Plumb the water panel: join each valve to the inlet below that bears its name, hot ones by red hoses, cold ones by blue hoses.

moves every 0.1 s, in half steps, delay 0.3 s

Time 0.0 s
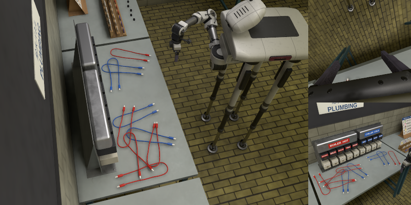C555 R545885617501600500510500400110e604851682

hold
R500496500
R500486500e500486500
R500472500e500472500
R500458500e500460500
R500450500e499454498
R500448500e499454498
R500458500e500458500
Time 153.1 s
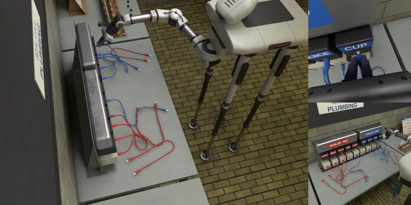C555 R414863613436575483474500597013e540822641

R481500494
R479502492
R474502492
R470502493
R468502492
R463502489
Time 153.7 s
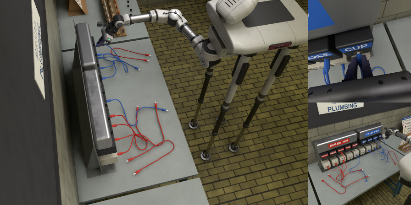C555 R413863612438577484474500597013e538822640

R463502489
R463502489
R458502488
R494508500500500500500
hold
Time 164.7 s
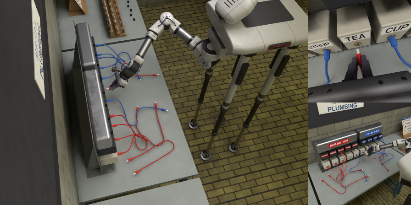C555 R439894546436574482473500596012e525816625

R485502501501502497500
R483502499501502497500
R484500497
R486502496
R488502496
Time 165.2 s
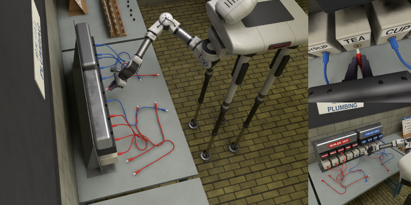C555 R437894546437575483474500597012e524816623

R486502496
R482500497
R486500496
hold
hold
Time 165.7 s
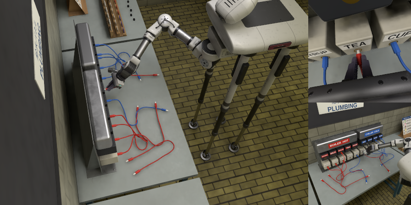C555 R434894545437576483474500597012e522817622

hold
hold
R489500497
R484500497
R480502496
R477502495
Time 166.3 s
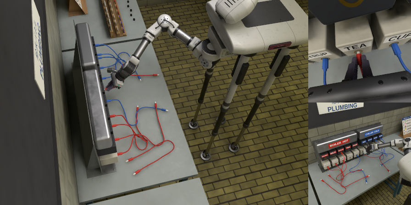C555 R433894545437576483475500597012e522817621

R473502494499500504500
R470502493
R466502492
R463502491
R463502491
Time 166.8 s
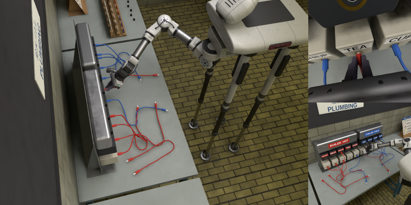C555 R432894544438577484475500597012e521817620

R459502490
R454502490
R496508499500500500500
hold
hold
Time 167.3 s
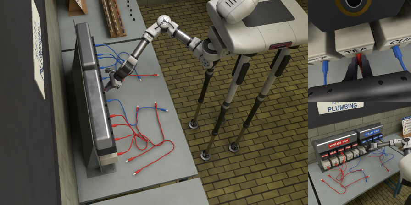C555 R432894544440578484475500597013e520817618

hold
hold
hold
R499508498
R504508499
R504508501
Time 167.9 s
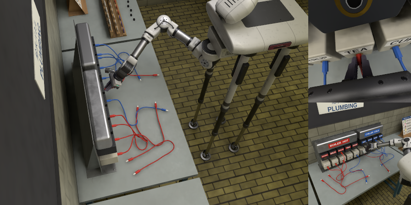C555 R431894544440578484474500597012e521817619

hold
hold
R500500500500500500500
hold
hold
hold
R500500500500500500518
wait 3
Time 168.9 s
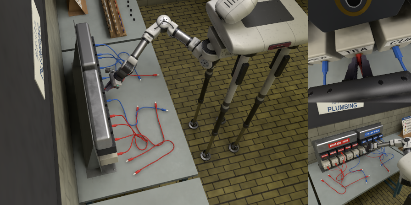C555 R431894544439578484474500597012e521817620

R509494501
R526482502499500498500
R543470503499492498500e526494534
R551464500499478498500e535502548
R553468495500462500500
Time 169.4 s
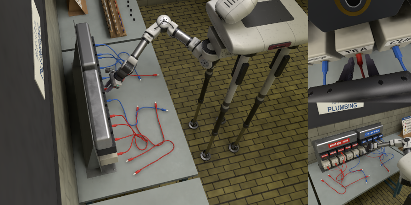C555 R433894544439578484474500597030e522816621

R557474488500450500500
R564478483500442500500
R573480480502436499500
R580482476500434500500e537532547
R585488472500434500500e527556544
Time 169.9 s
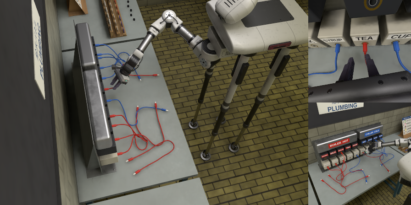C555 R448885542449578464443500582030e532814632

R591492470499432498500
R594494467499432498500
R598498466499432498500
R600502465500432500500
R599504463501432497500
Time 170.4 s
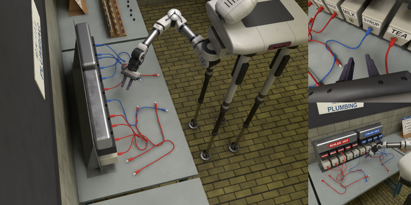C555 R468881536474578443409500542030e539826642

R598506464501432497500
R594508465499432498500
R592512467499434498500
R585512470502434499500
R577514472502432499500
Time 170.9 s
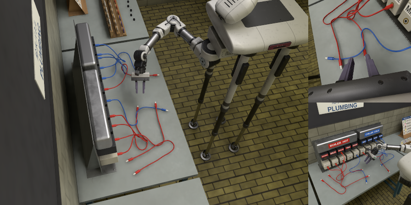C555 R494882528511578438401500483030e535838640

R570516475500432500500
R563518479499434498500
R553522482501436497500
R542532486502438499500
R530542490500444500500
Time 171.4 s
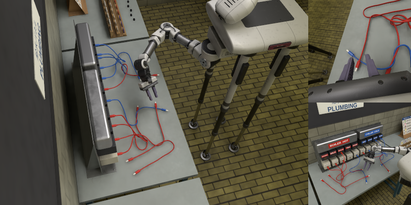C555 R514885521544578455428500430030e524845629

R522548495500454500500
R514548498500466500500
R506544500500478500500
R502532499500490500500
R500516500
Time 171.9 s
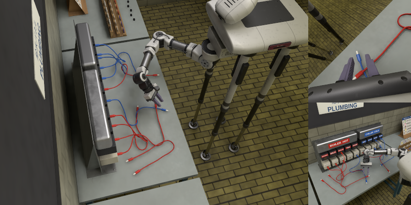C555 R523896518561577482472500404030e515851615

hold
hold
R509518503
R520534504
R523540505
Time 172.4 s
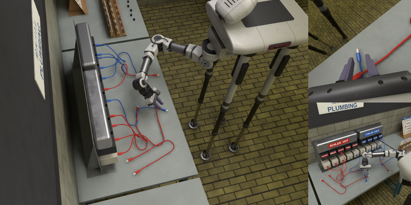C555 R524900518562577485477500403030e514853614

R516538503
R507532502
R503526501
R500514500
hold
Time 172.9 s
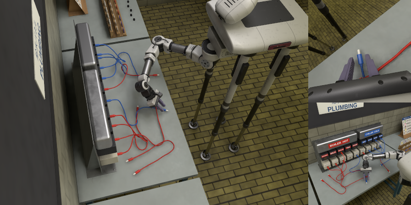C555 R528909519562577485476500403030e516858615

R500506500502500499500
hold
R500506500500500500500
R500504500498500501470
hold
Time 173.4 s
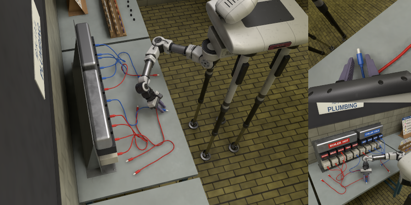C555 R528910519562577485476501403030e516858615

hold
hold
hold
hold
R501500497
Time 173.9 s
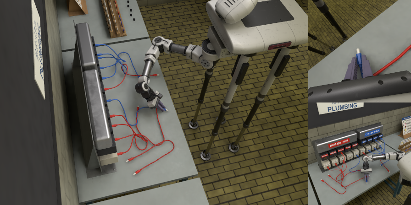C555 R528910519562577485477500403013e516858615

R499476498500504500500
R500448500498508501500
R497426505498522501500
R496416508500538500500e525458551
R493406511499550498500e535448560
R492396513497554499500
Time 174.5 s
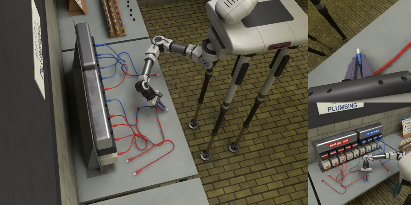C555 R528903519561577482473499404012e517855618

R489390518497554499500
R486386521499552498500
R483388525499552498500
R479390526497554499500
R474392530497556499500
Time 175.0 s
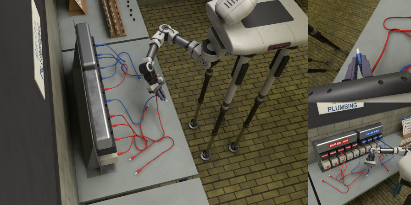C555 R525878523548577457433499425012e529840635

R468396532497558499500e574430545
R459404535498562501500
R449418538498566501500
R435438545500566500500
R418458552500566500500
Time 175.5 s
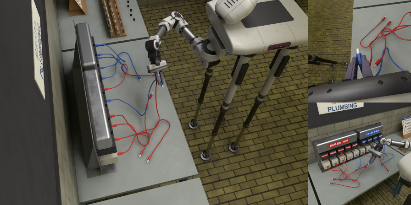C555 R519850530521576438406500467012e547823647

R406484559498564501500
R400506560498560501500
R399524563500554500500e526478502
R399532563501550502500e509494501
R400538560501548502500e497498499
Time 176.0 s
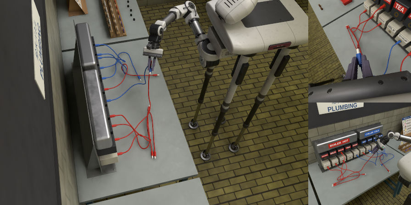C555 R499839543484575436403500524012e563811651

R399542558501544502500e485510499
R401544556501542502500e477504493
R402546553500544500500e473496488
R401546552500546500500e464504487
R402546547501546502500e456510483
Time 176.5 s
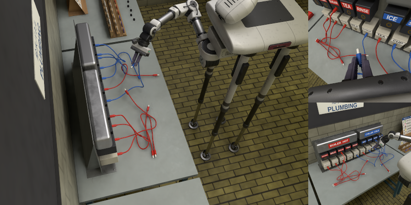C555 R470849559457575450424500565012e562811651

R404544542501546502500e447518480
R410538534503546501500e444508472
R420530520501542502500e444498466
R434522509501536502500
R449514500502522499500
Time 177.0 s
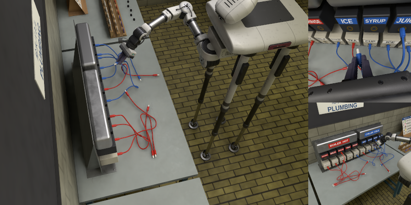C555 R448858570441575469453501588012e550813646

R463510497502510499500
R480506496
R493502498
hold
hold
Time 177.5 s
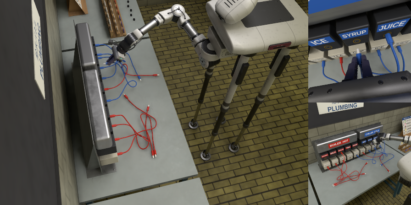C555 R433863572436575483474500597012e541813639

hold
R488500496500502500500
R478502490
R478502490
R481502494
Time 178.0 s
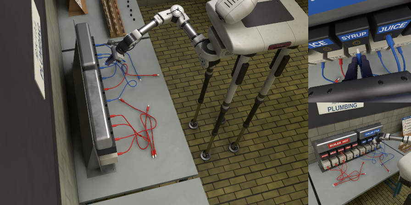C555 R432863572436575483474500597012e540813639

R487502498
R489502497
R486502496
R482500496
R486502496
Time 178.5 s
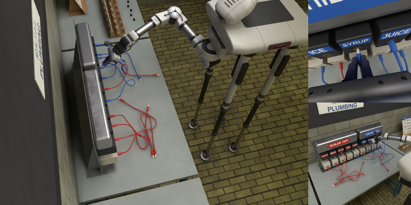C555 R428863570436575483475500597012e537814636

hold
R492502496
hold
hold
R488502496
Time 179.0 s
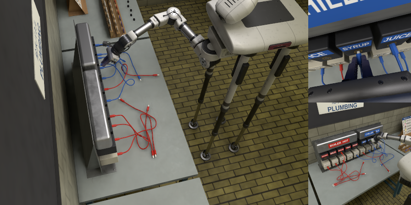C555 R426863570436575483475500597012e535814635

R484502495
R479502494
R475502494
R472502492499500504500
R470502491
R465502490
R463502491
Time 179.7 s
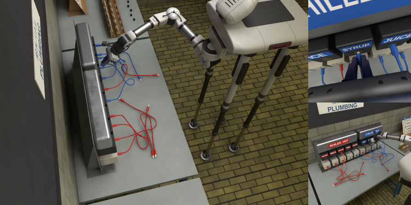C555 R426863569438576484475500597012e534814634

R463502489
R458502488
R454502488
R493508498500500500500
hold
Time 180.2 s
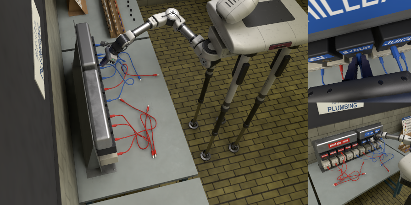C555 R425863569439578484475500597012e532815632

R493508498500500500500
hold
hold
hold
R495508497
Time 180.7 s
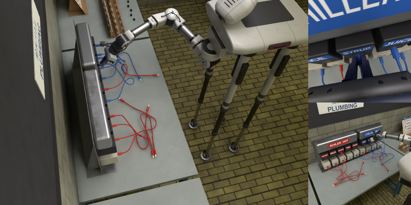C555 R424863569440578485474499597012e532814632

R499508498
hold
R500508500
hold
hold
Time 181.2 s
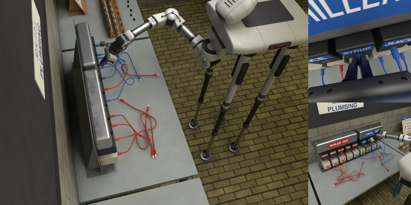C555 R424863569439578484474499597012e532814632

R500502500500500500500
hold
hold
hold
R500500500
hold
hold
hold
R500500500500500500518
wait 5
R504498501
R526492502499500498500
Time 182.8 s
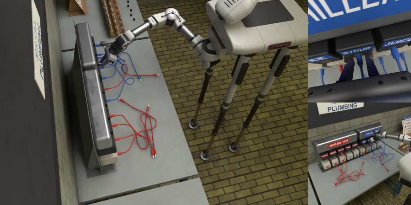C555 R424863569439578484474499597030e533814633

R551486500499498498500
R574480488499492498500
R587476471499482498500e540512539
R591480449499472498500e531526536
R585490432500466500500
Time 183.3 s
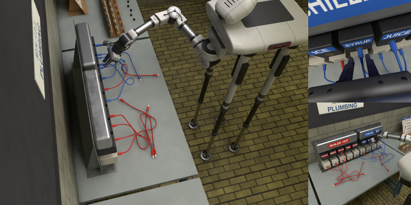C555 R433860568440578483472500596030e538811636

R577496416500464500500
R572500407500466500500
R567506404499468498500
R565508403497470499500
R562510402498472501500
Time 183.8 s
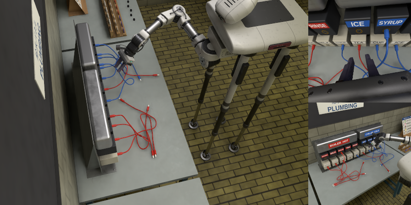C555 R457858548448578466445500583030e542815641

R560512400500474500500
R558514401500474500500
R558516401500476500500
R558518401500476500500
R555518400500476500500
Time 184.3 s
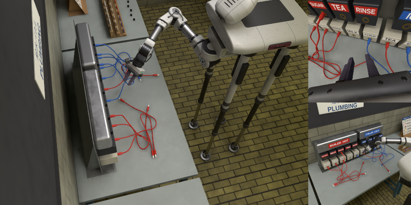C555 R473861523458578454426500568030e534815635

R553518400497476499500
R553518400497476499500
R553522400500476500500
R552522401500476500500
R551522399500476500500
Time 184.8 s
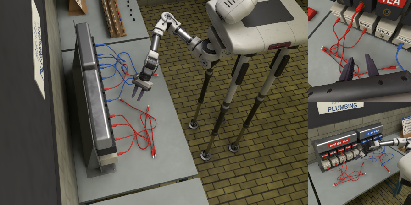C555 R486865500467578446415501552030e522816621

R552524401500474500500
R551526399498472501500
R548530402498472501500
R548532402498470501500
R546538405500466500500
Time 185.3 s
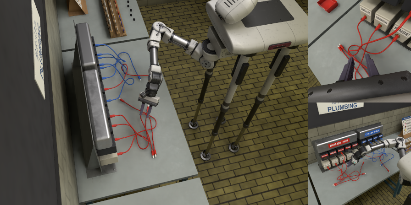C555 R499871474480578440405500532030e511820600

R542546410500464500500
R535556421500464500500
R526564437498464501500
R517570456498468501500
R507568477500478500500
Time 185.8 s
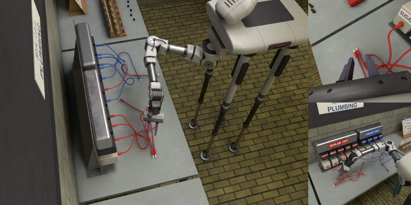C555 R511884449501578437400500499030e504830578

R501560489500488500500
R499548496
R500536500
R500518500
hold
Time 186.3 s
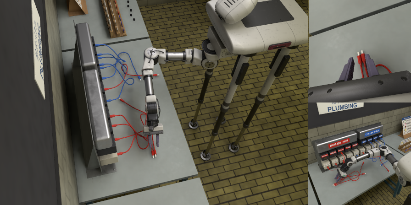C555 R513898444510577437401500484030e503842571

hold
R499502504500500500484
R504510518
R509518533
R510524537498498501500
R509524533
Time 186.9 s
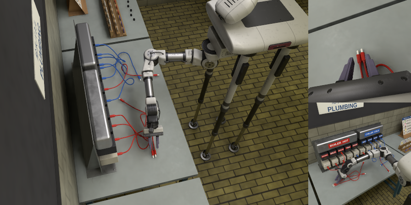C555 R513901445510577437401500485030e503844572

R504524520
R503522508
R498518501
R496514499
R496512499
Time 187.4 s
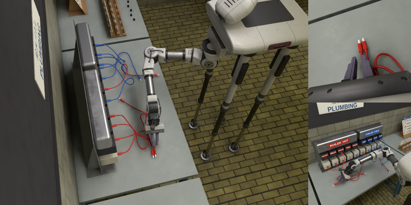C555 R514907452510577436401500484014e504847579

R500510500
R502508499500498500500
R506506500500496500500
R515506499502490499500
R527506498502484499512
